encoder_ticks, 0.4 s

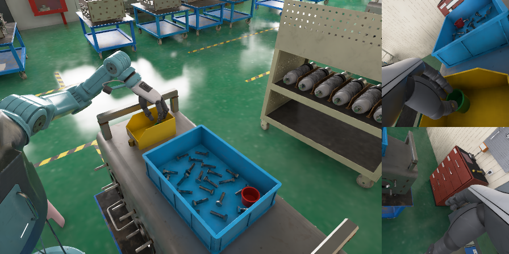R joints 20 108 58 119 -66 101 -135, 373 -330 1129, 0 0 -100, 100 0 0, 96, tips 15 -12 123, 21 106 124, 4 106 125. L joints -8 60 59 126 81 -86 2, 426 459 895, 10 -2 -99, -98 17 -11, 16, tips 15 -31 124, 21 -63 126, 4 -62 125. Torso joints 134. Camera 675 -197 1408, -14 77 -63, 99 17 -1
2272,3279,2710,3407,1297,3194,516,96,15,-12,123,21,106,124,4,106,125,1961,2731,2717,3486,2967,1069,2073,16,15,-31,124,21,-63,126,4,-62,125,134

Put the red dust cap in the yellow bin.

2272,3279,2710,3407,1297,3194,515,96,15,-12,123,21,106,124,4,106,125,2007,2977,2575,3454,2975,1194,2292,17,15,-31,124,21,-63,126,4,-63,125,134
